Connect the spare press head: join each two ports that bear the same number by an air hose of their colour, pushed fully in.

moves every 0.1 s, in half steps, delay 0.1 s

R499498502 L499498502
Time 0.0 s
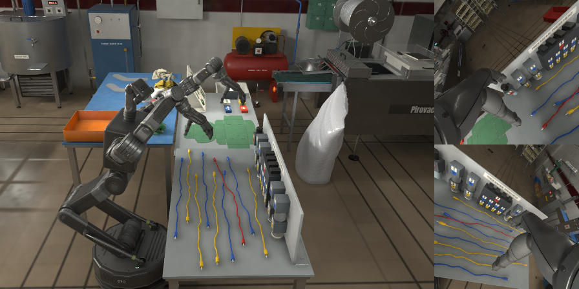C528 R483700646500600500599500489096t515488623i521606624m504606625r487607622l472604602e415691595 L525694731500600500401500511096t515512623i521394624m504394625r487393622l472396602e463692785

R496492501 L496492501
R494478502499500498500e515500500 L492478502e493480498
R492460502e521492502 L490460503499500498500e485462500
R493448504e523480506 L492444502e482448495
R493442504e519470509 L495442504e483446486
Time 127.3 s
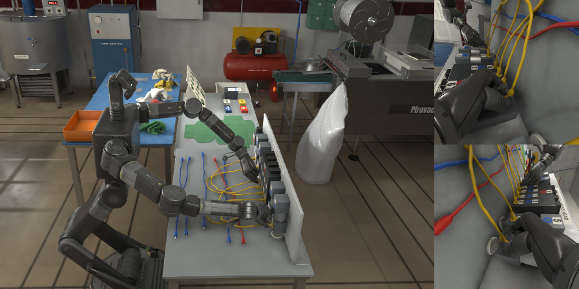C528 R562778581564577504495499600002t517535624i516558626m506545563r490543556l478542551e462721545 L559781673566575495509499600001t518464624i516442626m507455563r490457555l478458551e472701724

R498498502500500500500t500499500i500501500 L500500500i500499500e498504506
R498498502t500499500i500502500 Lt500501500i500498500e500504502
Rt500499499i500502499 Lt500501500
Rt500498500i500502500 Lt500502500i500498500
Rt499496500i499505500m500498503r500498504l500498503 Lt498505499i499496499m500502503r500502504l500502503
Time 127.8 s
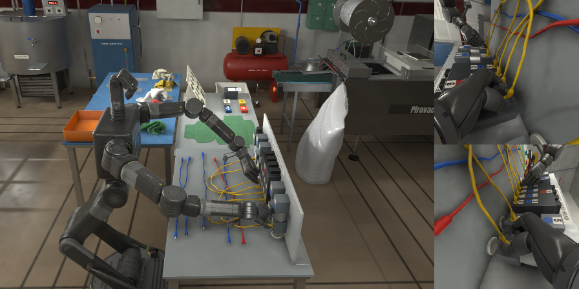C528 R562778581563577504495499600006t517532625i516560626m506545563r490543556l478542551e462720544 L560782673566575495509499600005t518467625i516439626m507455563r490457555l478458551e472701725

Rt498495500i499504500m500499504l500499503 L494496502t497505499m500501503l500501503
Rt498498500m500499507r500498507l501498506 Lt497502500i499498500m500501507r500502507l501502506
Rt499500500m500500504r500500504l500499503 Lm500499505r500500504l501500504
R496496500t499502500r500500503 Li500501500m500500504r500500503l500500503
Ri500499500m500500502r500500502l500500502 Lm500500502r500500502l500500502
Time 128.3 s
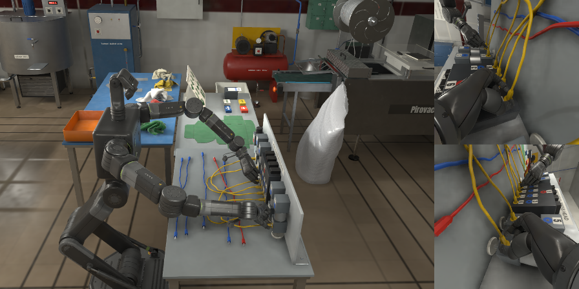C528 R562778581564577504495499600012t515528625i515565626m507544569r490541562l478540556e461720544 L559782673566575495509499600011t515471624i515435626m507456569r490459562l478460556e472701725

Rr500500502 Lm500500502r500500502
Rm500500502r500500502 Lm500500502r500500502
Rm500500502r500500502l500500502 Lm500500502r500500502l500500501
R494498502m500500502 L496498502m499500502
R480500503500500498500m500500502r500499501 L482502499500492500500m499500502r500501501
R466504500498502496500t500501500i500498500m499500502r500499501l501499501 L466506498500486500500t500498500i500501500r500501501l501501501e491494532
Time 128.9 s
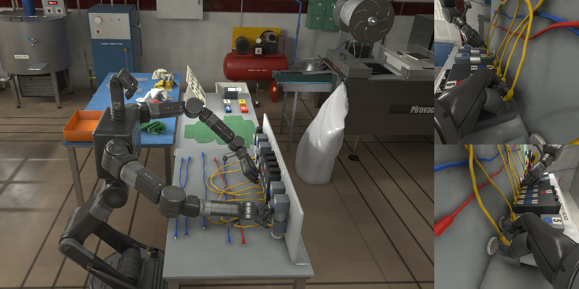C528 R561778581564577504495499600010t515530625i515564626m507544572r490541565l478540559e460720542 L559782673566575495508499600009t515471625i515436625m506456573r490459565l478460559e472701726

R466504500 L462504498500484500500m500500501e490496534
R474502501500502496500 L472500501498484500500
R486498503t500501500m500500501 Li500501500
hold
hold
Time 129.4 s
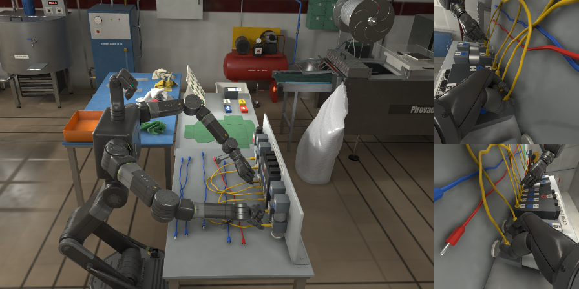C528 R555779581566575503496500600008t515531625i515563626m506543574r490540566l479539560e455720537 L553783673566575502497500600007t515469625i515437626m506457574r490460566l479461559e470700732

Rt500503500i501496500 Lt499496500i500503500
Rt500505500i501494500 L496498502t500494500i501506500
Rt500505500i501494500
Rt500505500i501493500 Lt500494500i501506500
Rt500505500i501494500 Lt500495500i501506500
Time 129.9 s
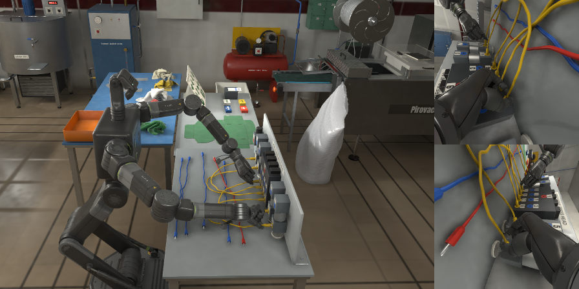C528 R555779581566575503496500600000t515536625i516557626m506543574r490540566l479539560e455720537 L553783673565576502497500600000t515464625i516442626m506456574r490460566l479461559e470700732

Rt500505500i501493499 Lt500494500i501506500
Rt500506500i501492498 Lt500493499i501507499
Rt500508499i500496499 Lt500492499i501508498
R500498502t500508498i501491498 Lt500493498
Rt501514495i502484495m500500497r500500498l500500498 Lt501487495i502514495m500500498r500500498l500500499
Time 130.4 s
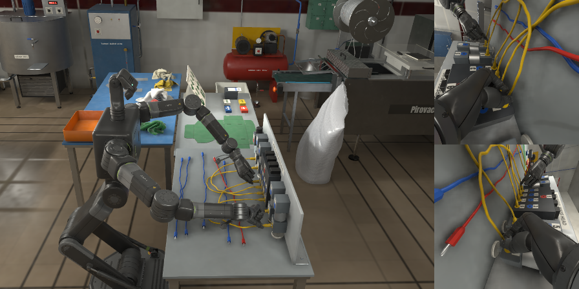C528 R555779581566575503496500600000t515538626i516556627m506543574r490540566l479539560e455720537 L552783673565576502497500600000t515461626i517445627m506456574r490460566l479461559e470700732

Rt502519492i504477491r500500497 Lt502480492i503520492m500500497r500500497l500500497
Rt502520492i504476491m500500497l501500497 Lt502478491i504522491m500500497l501500497
Rm500500497r500500497l501501497 Lt502481493i503518493m500500497r500500497
Rm500500497r500500497 Lt502483494i503516494m500500497r500500497l501499497
Rm500500497r500500497l500500498 L500496502t501489496i502511496m500500497
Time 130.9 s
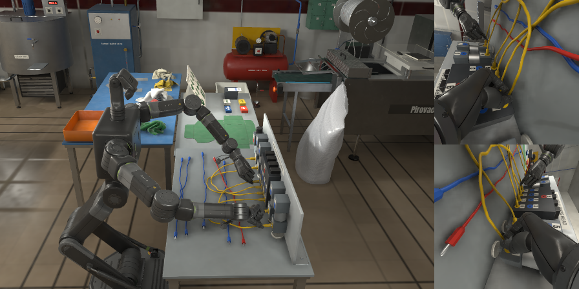C528 R555779581566575503496500600000t515538625i516554626m506543571r490540563l479539557e455720537 L552783673565576502497500600000t515461625i516447626m506456571r490460563l479461557e470700732

R504494500498500500500m500500497r500500497l500500498 L504494502502500500500m500500497r500500497
R508492498498498500500m500500497l500500498 L510490504m500500497r500500497l500500498
R516492499494496498500m500500497r500501497l500501498 L518490507504504498500t501487496i502512496m500500497l500500498
R526492499492494498500m500500497l500501498 L528492511508506496500t500489497i501510497r500499498l500499498
R532492501492494498500l500501498 L536494512508506496500m500499499l500499500
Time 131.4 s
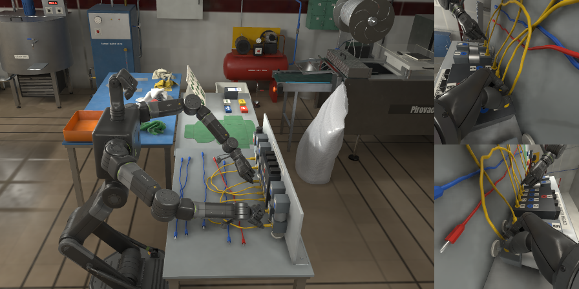C528 R556779580565576502495501600000t516538625i516554626m506544566r490540559l479540553e456720538 L553782673565576502498498600000t516461625i517447626m506456566r490460559l479460553e471699730

R536492502494494496500m500501498r500501498e525494529 L542494512508502496500t500488496i501510496m500500501r500498500
R534494503t500515495i502484494l500501499 L538496510t500486496i502511496l500500501
Rt500514496i502486495m500501500r499502500l500501500 Lt500485495i502513495
Rt500511497i502489496m500500502r499501502l500500502 Lt500484495i502514495
R526496503m500499504r500500503l501499503 Lt500483494i502515494
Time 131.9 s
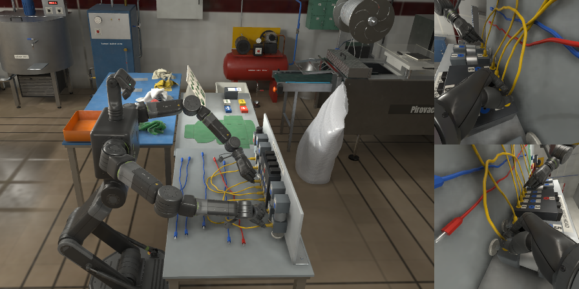C528 R558778580566575502490505599000t516538625i516554626m506545564r490542557l478542552e460720542 L555782673565576503502494600000t516461625i517448626m506456566r490458558l479459553e472698725

Rr500499503 Lt500482494i502516494m500499499
Rm500500503 Lt500480493i502517493r499499499l500500499
Rl500499501
Rr500500501 Lt500478492i503519492m500500498r499499498l500499499
Lt497478492l500499499
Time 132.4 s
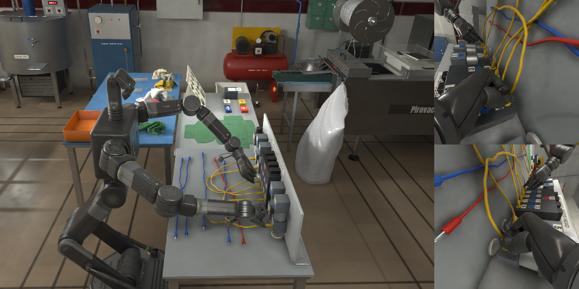C528 R558778580566575502490505599000t517538625i518554626m506544568r490541560l479540555e460720543 L556781673566575504502494600000t521461625i524448626m506455565r490457558l478459552e472698725

R518498501502504498500 L520500507498498498500
R510498500506508498500 L512496505494494498500
R502500500508510498500 L506498502490490498500
R496500502508508500500 L498498500490490498500m500499499r500500499l500500499
R496500502506506500500t499509497i500490497m500499501l501500501 L496498500t500483493i502518493m501500500r501500500l501500500
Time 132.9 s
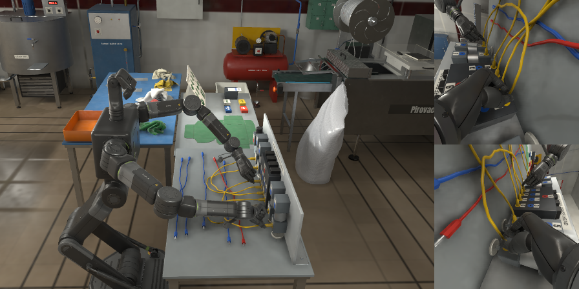C528 R558778581565576502494502600000t517538625i518554626m506544568r490541561l478540555e459720540 L555782673565576503499497600000t517460625i518447626m506455563r489457557l478458552e471699728

R498498502t499501498i499499499m500499503r500500502l501500502 L498498500496498500500t499495497i500506497m500501504r500500502l501502502
Rt499493499i498508499m500500505l500500502 Lt499508499i499492499m500502508r500502507l501502506
Rt500492499i499513499m500500505r500500502 Lt499512499i499486500m500500506r500502508l501502507
Rt500492499i499514498r500500502l500500502 Lt499513500i499486499m500500503
Rt500495500i499509499r500500502 Lt499508500i499490500m500500502r500501503l500500503
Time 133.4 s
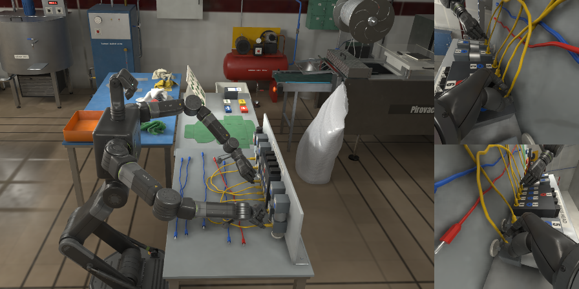C528 R558778581565576502497499600007t515531624i516561625m506544574r490541563l478540557e457720538 L555782673565576502496500600005t516468624i516439625m507456570r490459563l479461557e471700730

Ri500503500r500500502 Li499497500m500500502r500500502
Ri500500501l500500501 L496496502i500501500m500500502l500500501
Rr500499501 Lt500499500i500502500m500500502r500500501
Rr500499501 Lm500500502
R498496502 L498498502
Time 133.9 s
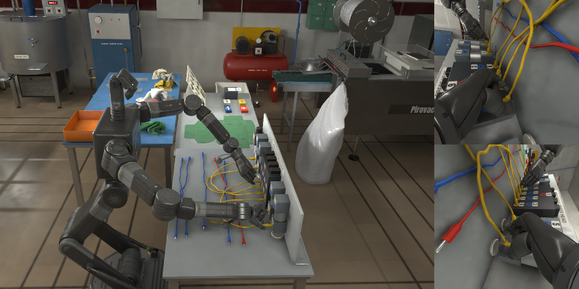C528 R557778580565576502497499600013t515527624i515566625m506543574r490541565l478539559e457720538 L554782673565576502496500600012t515473624i515434625m507457572r490460566l479461559e470699731

R498494502 L498496502m500500502
R492484502 L490486504502500500500
R478468501496500500500 L478470505504500500500
R458452502494506500500 L457452514506494500500
R438438503492516500500 L439438527508484500500
R430440505492524498500e450422450 L430440537508476498500
